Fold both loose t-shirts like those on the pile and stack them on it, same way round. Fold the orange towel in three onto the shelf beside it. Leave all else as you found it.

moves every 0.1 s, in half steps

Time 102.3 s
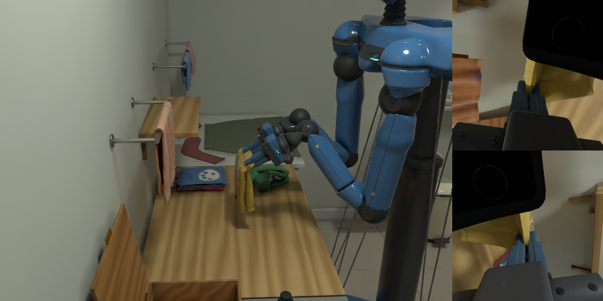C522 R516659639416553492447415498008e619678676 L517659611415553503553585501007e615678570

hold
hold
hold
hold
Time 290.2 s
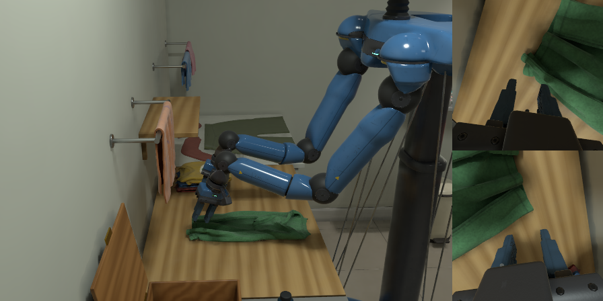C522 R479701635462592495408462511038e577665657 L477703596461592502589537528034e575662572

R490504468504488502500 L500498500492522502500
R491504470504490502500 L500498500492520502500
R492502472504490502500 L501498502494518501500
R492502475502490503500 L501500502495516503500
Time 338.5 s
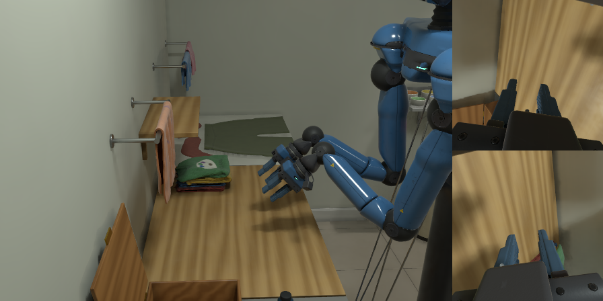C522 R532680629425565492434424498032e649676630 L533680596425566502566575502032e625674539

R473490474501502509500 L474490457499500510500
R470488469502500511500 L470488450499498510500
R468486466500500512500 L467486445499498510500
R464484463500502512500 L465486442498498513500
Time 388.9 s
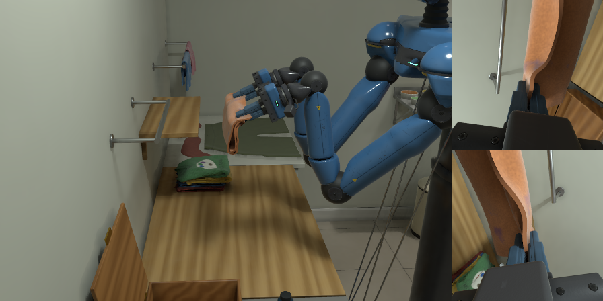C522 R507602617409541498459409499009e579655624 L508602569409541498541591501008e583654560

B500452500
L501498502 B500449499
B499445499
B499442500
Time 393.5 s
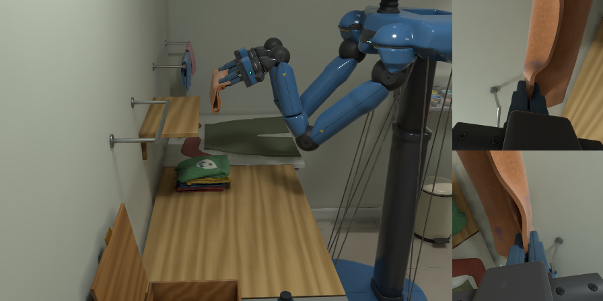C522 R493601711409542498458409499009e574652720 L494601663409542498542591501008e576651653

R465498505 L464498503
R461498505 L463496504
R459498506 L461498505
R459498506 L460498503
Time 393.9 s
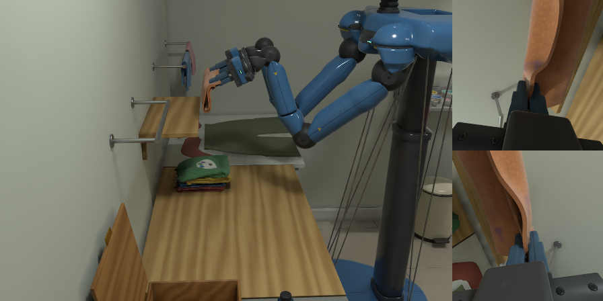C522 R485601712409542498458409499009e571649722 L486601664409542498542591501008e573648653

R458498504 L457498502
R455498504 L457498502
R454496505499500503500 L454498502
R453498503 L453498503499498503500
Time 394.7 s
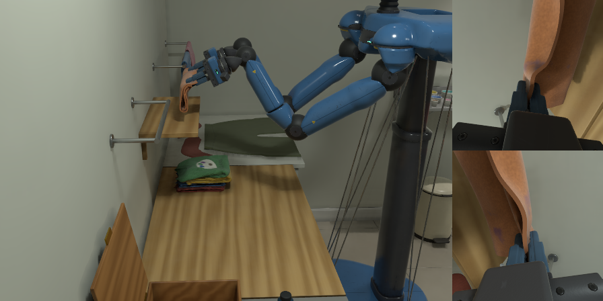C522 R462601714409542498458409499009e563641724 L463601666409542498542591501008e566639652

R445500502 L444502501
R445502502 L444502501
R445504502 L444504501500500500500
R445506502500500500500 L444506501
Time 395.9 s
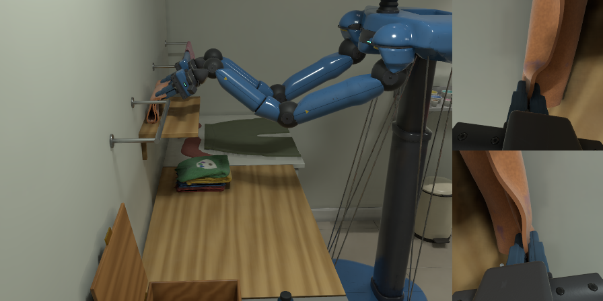C522 R436615714411545498455411499009e555630726 L437615666411546498546589501008e557626650

R526538501500500496500 L526538501500500496500
R533534501501500495500 L533532501500500496500
R533530501501500495500 L533530501500500496500
R531528500500500496500 L531528500501500495500
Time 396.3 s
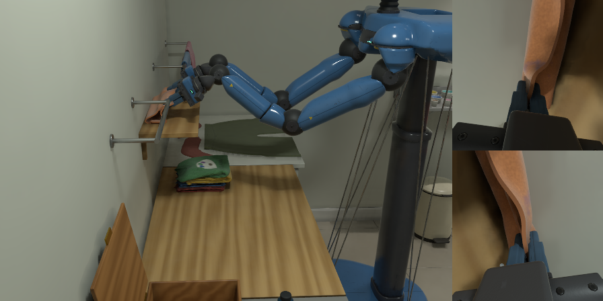C522 R442622714413549498451413499009e559636726 L444622666413548498548587501008e561634650

R528526500500500496500 L528526500500500493500
R526524501500500496500 L528524500
R527520502500500496500 L528522500500500496500
R529518501500500496500 L526518501500500496500
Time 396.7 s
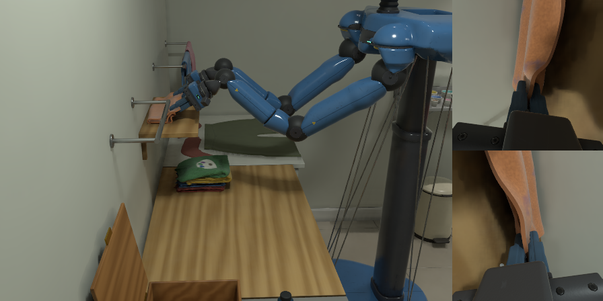C522 R448627714414551498449414499009e563642726 L449628666414552498552586501007e565639649

R526514501500500496500 L524514502
R523514500 L523512500
R519512500 L521512499501500497500
R516510500 L518512499
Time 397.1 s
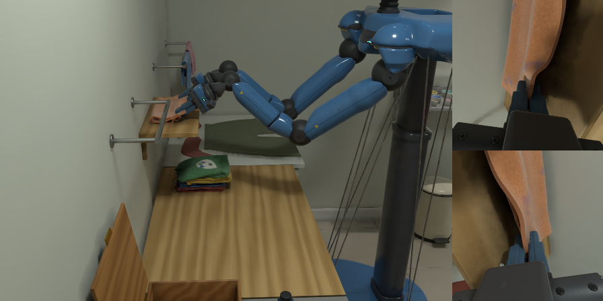C522 R453630714415553498447415499009e566646727 L454630666415553499553585501007e568643649

R516508500 L516508500
R514506501 L512504500
L507502500
R503500501
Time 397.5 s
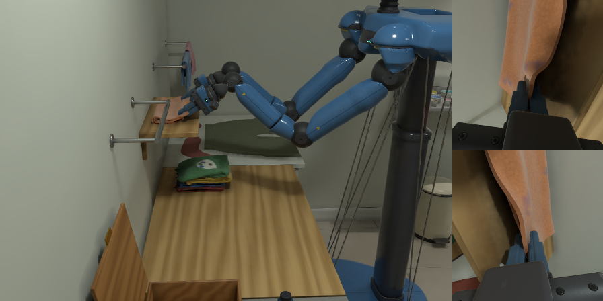C522 R455631714415552498448415499009e568648727 L457631666415553499553585501007e570646649

hold
hold
R503500501 L503500498
R507500500 L506500499
R509500499 L509500499
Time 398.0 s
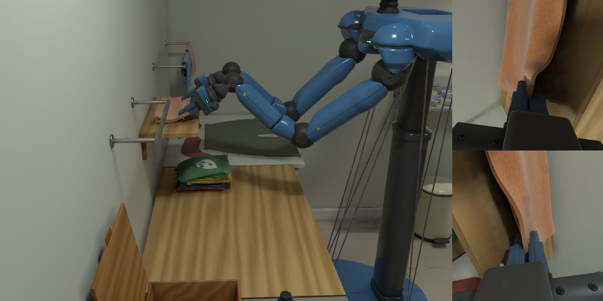C522 R456632714415553498447415499009e569649727 L457632666415553499553585501007e570646649

R507500500502500499514 L507500500500498500514
R503496501502500499509 L503496501500498500509
R497492499499500498518 L497492499499500498518
R494490501 L495490499
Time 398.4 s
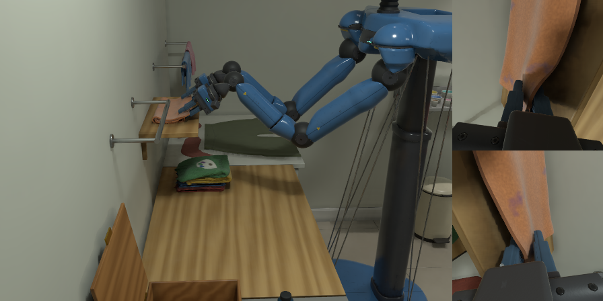C522 R456631714415553498447415499018e569648727 L457631666415553498553585501017e570646649

R494490501500500500514 L493490500500500500517
R496492500 L496492500
R497492499 L497492499
hold
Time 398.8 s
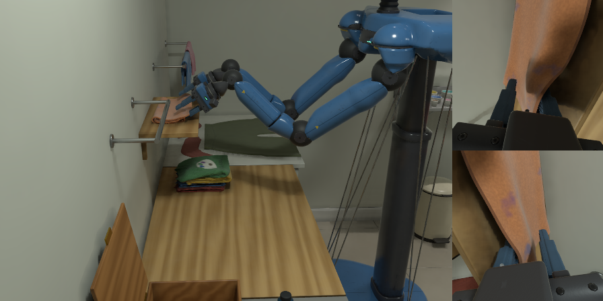C522 R455629714415553498447415499034e567647727 L456629666415553498553585501034e569644649

R502498499
R509500499 L510498501
R518498499 L519498500
R526496501 L524496502
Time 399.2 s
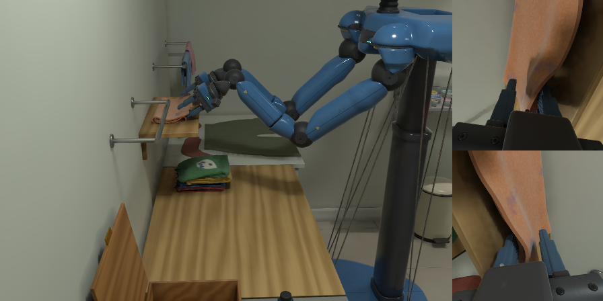C522 R458629714415553498447415499034e568648727 L459629666415553498553585501034e570645649

R529494501501500497500 L529496501499500498500
R533494501 L533494501
R535492500 L536492502501500497500
R536488502499500498500 L538488501
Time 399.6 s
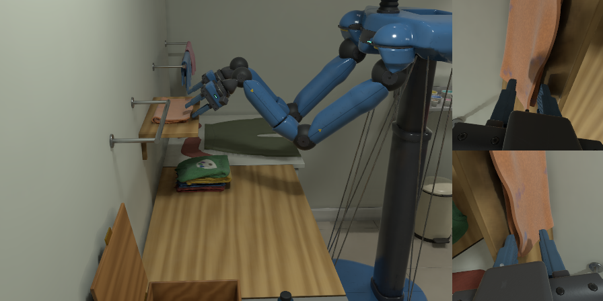C522 R464628714416554498446416498034e571651727 L465628666416554498554584501034e573648650

R538482501 L539482500
R540480501501500497500 L542480500501500497500
R542478500 L543476502
R542476500 L543476502499500498500
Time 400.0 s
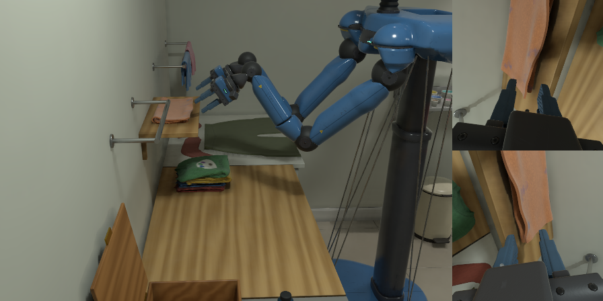C522 R473624715417555498445417498034e572652726 L474623666417555498555583502034e575650651

R543478502 L542478500499500498500
R543480502 L543480498
R543482502 L544484495
R542486500 L543486490
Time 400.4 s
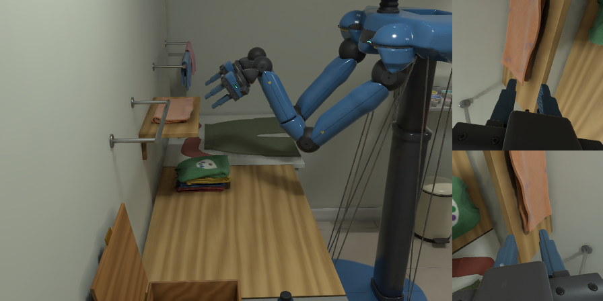C522 R484619715417555498445417498034e574654726 L485619666417556498556583501034e577651652

R540488501 L542488489
R539488502 L538488489
R537488503 L535490488
R533490504 L531492489
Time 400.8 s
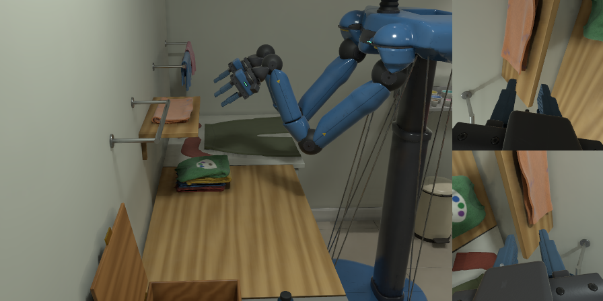C522 R492616716417555498445417498034e576655725 L494616663417556498556583501034e579653651

R527494502 L529494490
R523496503501502497500 L524494490
R520496502 L518496491
R512496500500500500500 L509498495
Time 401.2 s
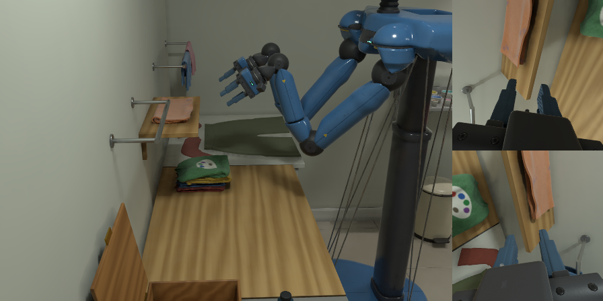C522 R497615716417556498444417499034e577655725 L498615661417556498556583501034e580655651

L503500498
hold
hold
R505504501500500500540 L505502497500500500540
R514508503500500500540 L514508492500500500540
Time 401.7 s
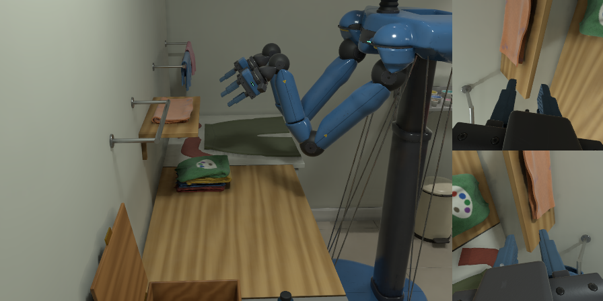C522 R498616716417556498444417499034e577656725 L499616661417556498556583501034e580655650

R521510504500500500540 L521512488500500500540
R524512504500500500540 L524514486500500500540
R525516506500500500540 L526514485500500500540
R525518506500500500530 L526516485500500500540
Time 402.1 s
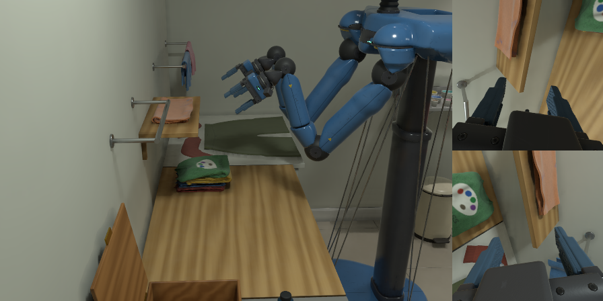C522 R503619718417556498444417499085e582659726 L504619657417556498556583501069e584659648

R525518506 L525516483500500500532
R525514506 L523516484
R519512505 L521514488
R514510503 L515508491
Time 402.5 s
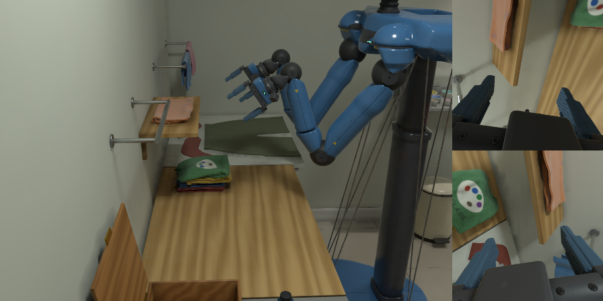C522 R508622719417556498444417499094e587663727 L509622654417556498556583501094e589662645

R508504502 L509504495
hold
hold
hold
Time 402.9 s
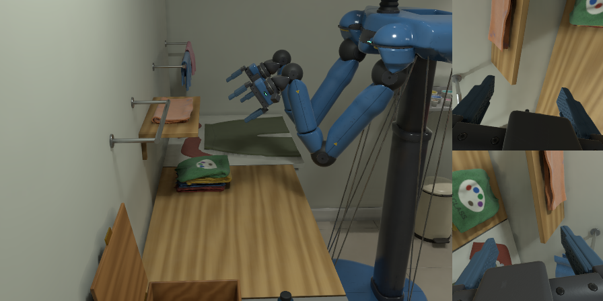C522 R508623719417556498444417499094e588663727 L510623654417556498556583501094e590663645

B496500500
B484500500
B468500500
B456500500
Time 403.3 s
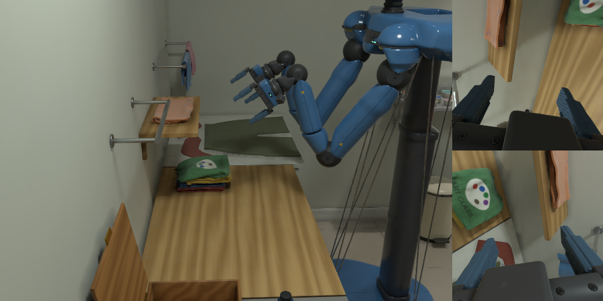C522 R515624719418557498443418499094e594663727 L517624654418557498557582501094e597663645

B451500500
B452500500
B461500500
B476500500
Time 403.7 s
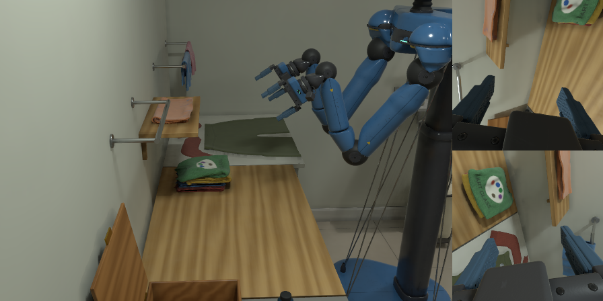C522 R539622720417555498445417499094e615663728 L541622655417555498555583501094e617663646

B492500500
hold
hold
hold
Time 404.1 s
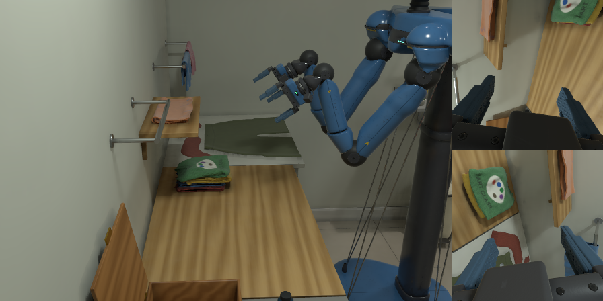C522 R536624720417556498444417499094e617663728 L537624655417556498556583501094e619663646

hold
hold
hold
hold
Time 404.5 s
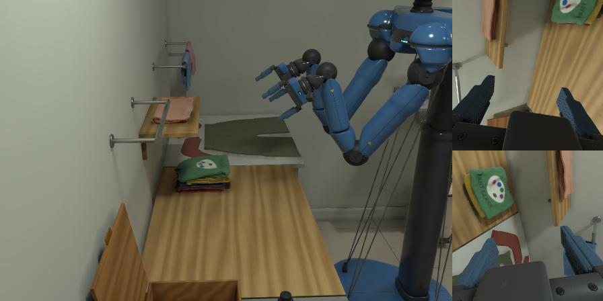C522 R538622720417556498444417499094e617663728 L540622655417556498556583501094e619663646

hold
hold
hold
hold
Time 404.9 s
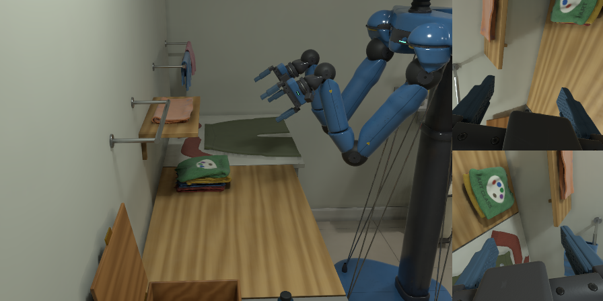C522 R537623720417556498444417499094e617663728 L539623655417556498556583501094e619663646

hold
hold
hold
hold
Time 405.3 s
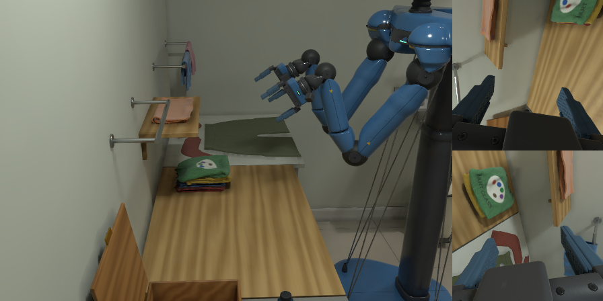C522 R537623720417556498444417499094e617663728 L539623655417556498556583501094e619663646

hold
hold
hold
hold
hold
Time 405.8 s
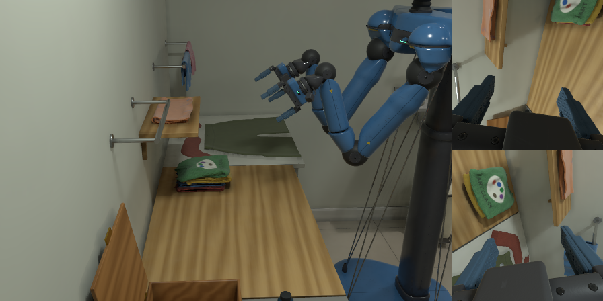C522 R537623720417556498444417499094e617663728 L539623655417556498556583501094e619663646

done
